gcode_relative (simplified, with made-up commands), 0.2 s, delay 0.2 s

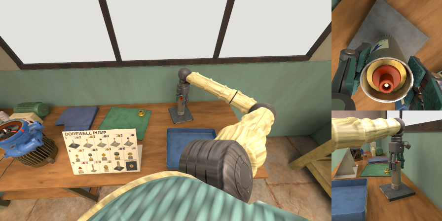R 430 -785 171, 0 0 -100, -93 36 0, 57. Base. Head -55 45. Camera 96 -99 849, 40 -56 -72, -82 -57 -1

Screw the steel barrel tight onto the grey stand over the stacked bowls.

G91 G1 X0.0 Y0.0 Z0.0 A0.0 B0.0 C0.0 S55.1
